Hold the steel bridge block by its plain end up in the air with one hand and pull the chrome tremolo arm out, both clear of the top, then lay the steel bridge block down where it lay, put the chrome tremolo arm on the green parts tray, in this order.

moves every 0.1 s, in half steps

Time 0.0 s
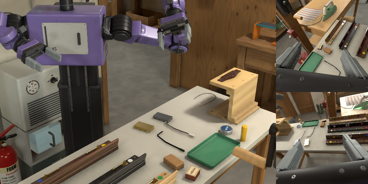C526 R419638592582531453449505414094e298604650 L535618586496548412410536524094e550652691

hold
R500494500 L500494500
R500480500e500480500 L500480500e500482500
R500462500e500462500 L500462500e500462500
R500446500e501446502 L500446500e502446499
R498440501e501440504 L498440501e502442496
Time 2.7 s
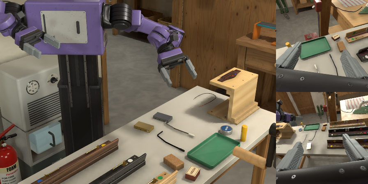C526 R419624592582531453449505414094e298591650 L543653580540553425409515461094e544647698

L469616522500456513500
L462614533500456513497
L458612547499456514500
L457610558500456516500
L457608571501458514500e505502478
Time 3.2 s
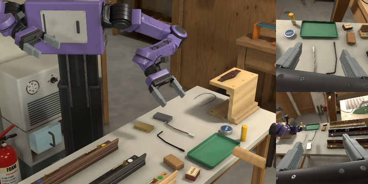C526 R419624592582531453449505414094e298591650 L536677587556558440424506435091e546646693

L459602582501460514500
L461594591502464512500
L465584593502468512500
L472564580502476509500
L479546560501482507500
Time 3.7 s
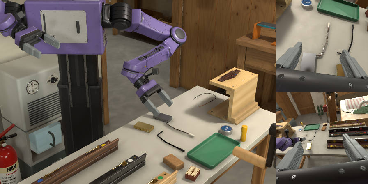C526 R419624592582531453449505414094e298591650 L528696604564563456442501418091e545648694

L489526534
L495512517
hold
hold
hold
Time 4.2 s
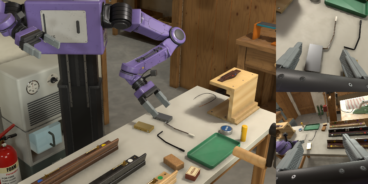C526 R419624592582531453449505414094e298591650 L527699609564564459446500416091e544648695

L499506508500500500490
L497514515500500500473
L496524524
L494532528
L495534525e491506520
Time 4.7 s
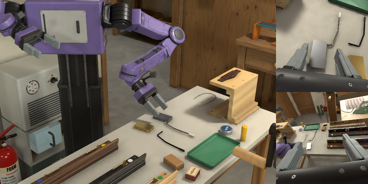C526 R419624592582531453449505414094e298591650 L526703612564564459446500416064e544648697

L495532517e490510516
L498528510
L500522503
L500516500
hold
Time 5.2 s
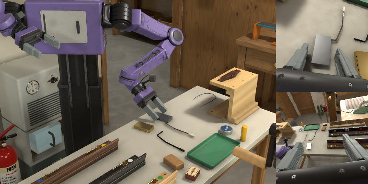C526 R419624592582531453449505414094e298591650 L526708614564564459446500416064e542650699

hold
L500500500500500500496
hold
L500500500
hold
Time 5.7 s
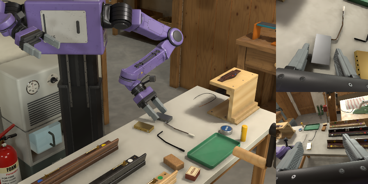C526 R419624592582531453449505414094e298591650 L526708614564564459446500416060e542650699

L500502500500500500460
L500502500500500500460
L500502500500500500490
L500502500500500500490
L500502500500500500490
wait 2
L502488496500504500500
L503474487502508499500
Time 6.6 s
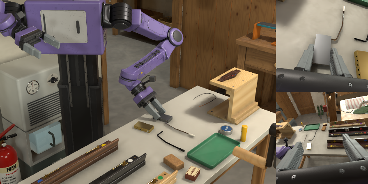C526 R419624592582531453449505414094e298591650 L526708614564564458446500416039e542650699

L504456466500510497500
R500500500 L504446445500510497500
R503504497498498501500 L499438432499510496500
R509508495498494501495 L492438427497514497500
R518516491498490504500 L488452435499522496500
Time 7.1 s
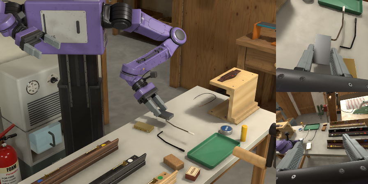C526 R420625592583532453450504414092e298591649 L526698604562564454440501420039e545648692

R528524487495484507492 L492466445498532494500e505492493
R539532484492478509500 L496478454499540493500e503484513
R545538482490474510495 L498484460499544493500e500482528
R548542479492472512500 L493482459501546492500
R548542477492472512494 L486480457500546490500
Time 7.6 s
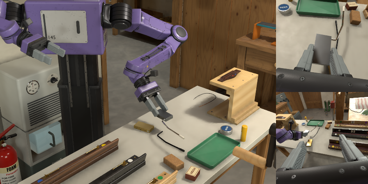C526 R427631588587535465463498407079e306587640 L525693593550562440421504439039e546645693

R548542477492472512500 L479476458500548490500
R548542477492472512495 L474476459498548491500
R548542477492472512500 L473474463499548493500
R548542477492470512495 L471474467499548493500
R548544477492470512500 L469474471501548492500
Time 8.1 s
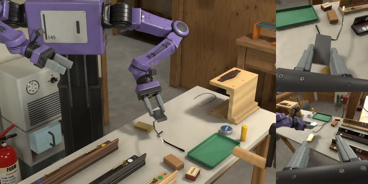C526 R438640583589541480483490402063e321582629 L520689585531560426406510468039e548640695

R548544477492470512495 L464474475500548490500
R548544477489472512500 L462474479500546490500
R548542477489472512495 L461474483499546493500
R546542478490472510500 L457474486499546493500
R545542476492472512494 L456474490499548493500
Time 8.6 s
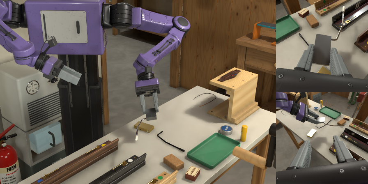C526 R448649578588547496505483402053e338581620 L513684580509559420401516501039e550635695

R547544475492472512500 L452474492499548493500
R547544475490472513495 L451474496501548492500
R547544475490472513500 L448474499501546492500
R545542476490472513495 L447476502501546492500
R545544476492472512500 L452476495499546493500
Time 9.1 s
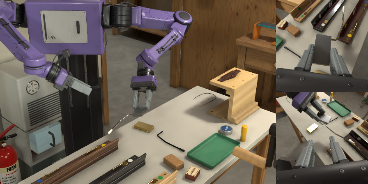C526 R457658573583555511527478406037e356586614 L503679579485560422408521534039e552628693

R545542476490472510496 L456476487499548493500
R542538479490474510500 L463476476499546493500
R536534481492478509500 L467476472499544493500
R527526486493484508500 L474478475499534496500
R518518491497488505500 L481482482499526496500
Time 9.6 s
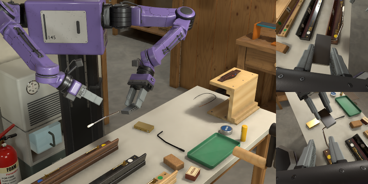C526 R466666568576562522545476414033e371596611 L495675575465562430424525561039e554621685

R510508497497494503500
L495492497
L497496500498502501500
hold
hold
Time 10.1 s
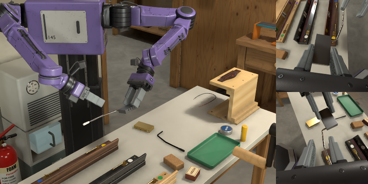C526 R467667568574563523547475415033e374598611 L494674574461562432429526565039e555620683

hold
R510508502500500500496
R521518506500500500491
R536532512
R547542516
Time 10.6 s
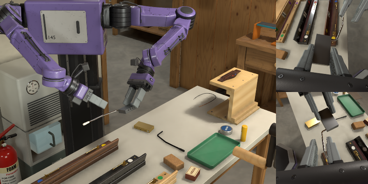C526 R471670569574563523547475415024e376601611 L494674574461562432429526565039e555620683

R544546513
R538544508
R525540503
R517534502
R508522501
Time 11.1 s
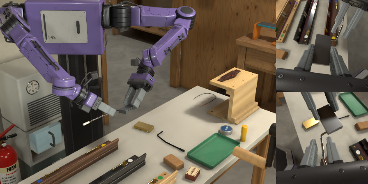C526 R477679570574563523547476415024e383609612 L494674574461562432429526565039e555620683

hold
hold
R500500500500500500496
R500500500
hold
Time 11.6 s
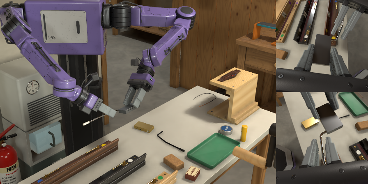C526 R478680570574563523547476415020e384611612 L494674574461562432429526565039e555620683

hold
hold
R498500501500500500480
hold
hold
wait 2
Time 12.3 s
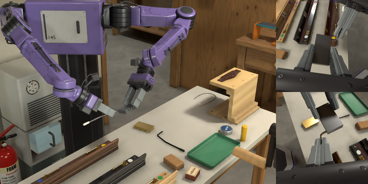C526 R478680570574563523547476415004e384611612 L494674574461562432429526565039e555620683

hold
R495502507
R492506512501500502500
R487508516
R487508519503498503500
R485508520
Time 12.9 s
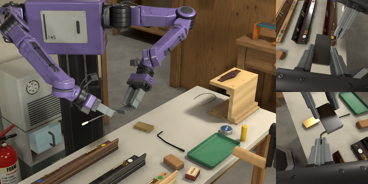C526 R476680571575563522546476414004e382609612 L493675575459563434430525567039e555620682

R484510521
R482510522501494504500
R482510522
R485510520
hold
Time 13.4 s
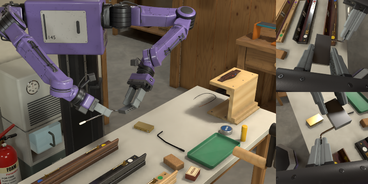C526 R474682574573564524547477415004e379607611 L494674574460562433429526566039e555620683

R498502507501498502500
hold
R500498500
hold
hold
R498498501
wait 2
R498498501
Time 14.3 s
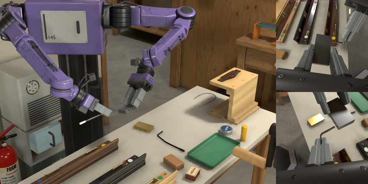C526 R474682574573564524548478415004e379606611 L494674574461562432429526565039e555620683

Re485512494
Re474524490
Re469536487
Re467540488
Re464544491
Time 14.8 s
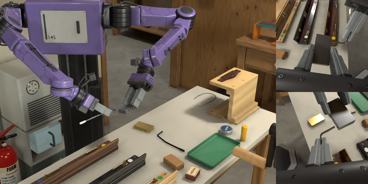C526 R474682575573564524548478415004e375611610 L494674574461562432429526565039e555620683

Re468548492 Le500502503
Re471548496
Re475552497
R494502502499500498500
R485502507
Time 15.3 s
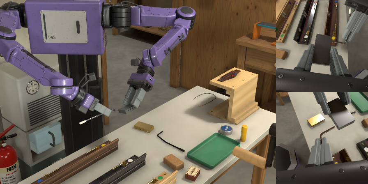C526 R473682575573564524548478415004e369620609 L494674574461562432429526565039e555620683

R480504514497500497500
R477502516497500497500e459504497
R480502514497500497500e469502497 L501500504500496500500
Re479504499 L506502508500490503500
L514508517500478503500
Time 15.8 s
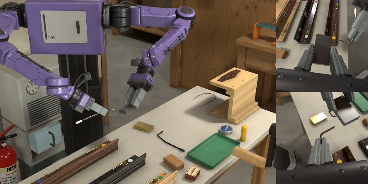C526 R470683577574563523547476415004e362621608 L494674574462562432427526564039e554621683

L523514525499468506500
L530516527498458507500
L536518525498454510500
L542520517498452510500
L548522508498452510500
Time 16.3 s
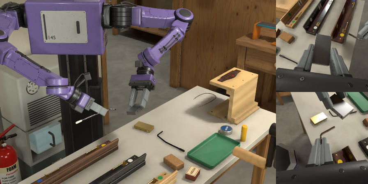C526 R470683577574563523547476415004e362621608 L501678579479560423412522541039e553626692

R500500500 L551522502498452510500
R503500500500502500500 L552522504499450508500e492526509
R504498499501506502500 L552520507498450507500e492526506
R509496498504510502500 L549520509498450507500
R512494496505514503500 L545522515498450507500
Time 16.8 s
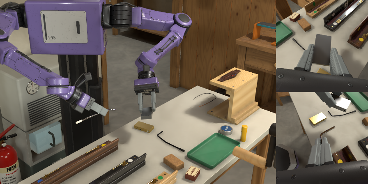C526 R470683577574563522545477414004e362621608 L511683580504559419402516508039e551632694

R515492493505518503500 L542522517499450508500
R518492493507522505500 L540522521499452508500
R518492493508524504500 L537522524499452508500
R518492493508524504500 L534522529498452507500
R519492492508524504500 L532522533498450507500
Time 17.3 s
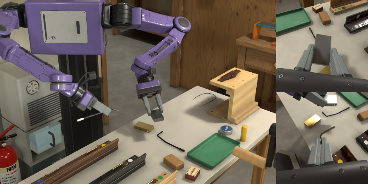C526 R474681575575564514533482407004e365617608 L519688584527560424404510474039e550636693

R518490491508526504500 L529522539498450507500
R519492492509526505500 L527522543499450508500e499512480
R519490492508526507500 L522522546499450508500e500512477
R519492492508524507500 L518520547499450508500
R519492492507524505500 L511518548498452507500
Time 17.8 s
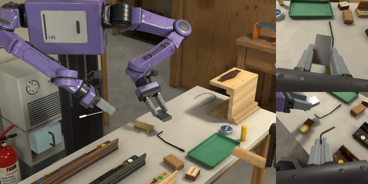C526 R478680574575567505516489402004e369611609 L525693592548561438419504441039e550638689

R518492491508524504500 L505514547498452507500
R516492492508524504500e525478505 L508520551499458506500
R516490492508524504500e525474508 L513528557501464504500
R518492493507524505500e529474510 L511542568501474504500
R518490493507524505500 L503550577501480504500
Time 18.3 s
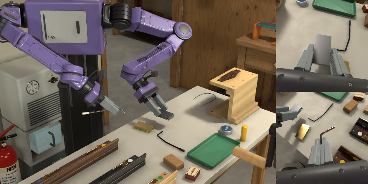C526 R482678571573569496499496400004e375605610 L527698602561563453439501421039e550639686

R516492495507522505500 L495550573500484503500
R513492494505518503500 L492544560501486502500
R509496495504514502500 L493536539
R506496495504510502500 L495530519500496500519
R503498497 L498520507
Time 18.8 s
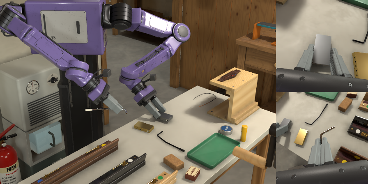C526 R485677570570571490487499401004e380601612 L526707614564564458446500416041e549642690

hold
hold
L498502501
hold
hold
hold
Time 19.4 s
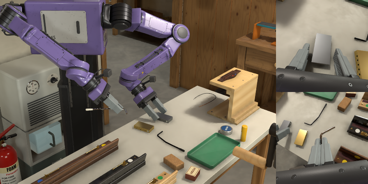C526 R485677570570571490486500401004e381601613 L526708614564564458446500416058e548643690

L501488494500502500500
L503474485500504503500
L505458462500506503500
L509446441500508503500
L505438427500508503500
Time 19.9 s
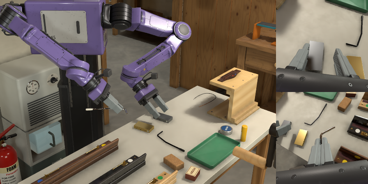C526 R485677570570571490486500401004e381601613 L527702608562565456443499418058e550640688

L498436422498510504495
L491444425498518507500e501502482
L485452427498526510493e496508501
L471454426497534513500e495512507
L457450422495540517493
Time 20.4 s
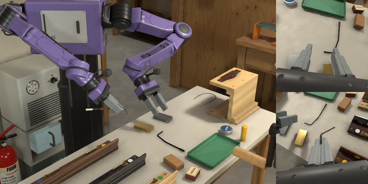C526 R485677570570571490486500401004e381601613 L524691592550568447431494428040e550640685

L443444420495544517500
L433440423495546519493
L428436430495546519500
L422434439495546519494
L420434449495546519500
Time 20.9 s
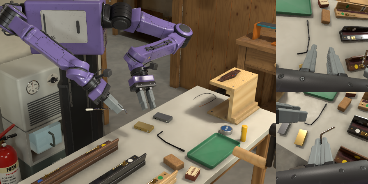C526 R485677570570571490486500401004e381601613 L510679578522571433414483453027e551640680

L419434457495546519493
L421434456495544519500
L427438454495542517500e513458456
L442450454496536514500e518436455
L459464462496526511500e516424459
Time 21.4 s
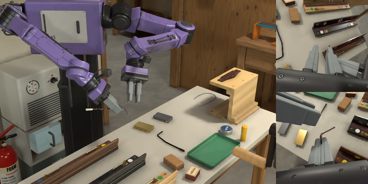C526 R485677570570571490486500401004e381601613 L496666568494570429406472479020e553634673

L477478475498516507500
L487488487499508506497
L496496495500504503497
hold
L500500500500500500500
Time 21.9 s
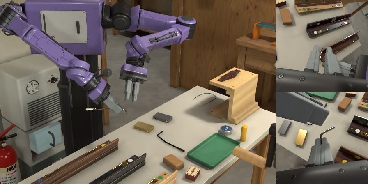C526 R485677570570571490486500401004e381601613 L494664566489569429406469484017e554627670

hold
hold
hold
hold
L495508494
L493516488e506432472
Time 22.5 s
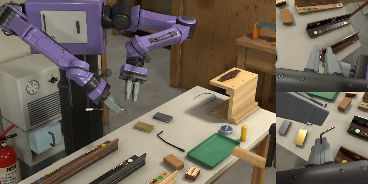C526 R485677570570571490486500401004e381601613 L494665566489569429406469484017e554626669

L492528478e498380447
L490536475e488366435
L488536476e482392437
L488534482
L489526486
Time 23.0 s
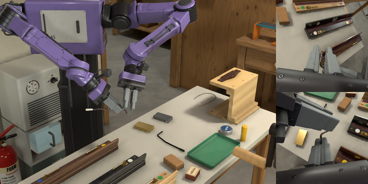C526 R485677570570571490486500401004e381601613 L492671561489570429406469484017e552605658

L492522491
hold
L496506498
hold
L499500498500500500497
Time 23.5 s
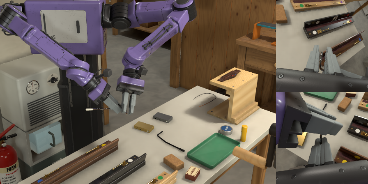C526 R485677570570571490486500401004e381601613 L491674560489570429406469484017e551602654

hold
L500502500
hold
L500502500500500500486
hold
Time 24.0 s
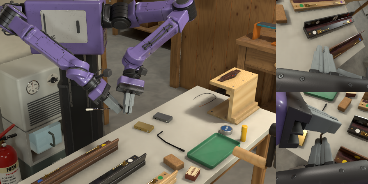C526 R485677570570571490486500401004e381601613 L491674560489570429406469484003e551602654

R500498500500502500500
hold
hold
hold
R500498500499500498512
